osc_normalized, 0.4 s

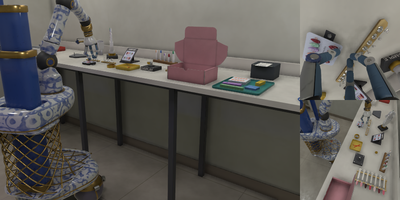R 544 -48 841, 18 -8 -98, 90 -39 20, 19, tips 0 -36 146, 7 4 147, -7 4 147. Base. Camera -1297 -922 1153, 92 24 -30, 24 -97 -1

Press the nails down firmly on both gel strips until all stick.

[-0.046, -0.062, 0.010, 0.000, 0.000, 0.000, 0.74, 0.000, 0.022, 0.002, 0.000, 0.000, 0.000, 0.000, 0.000, 0.000, 0.000, 0.000, 0.000]
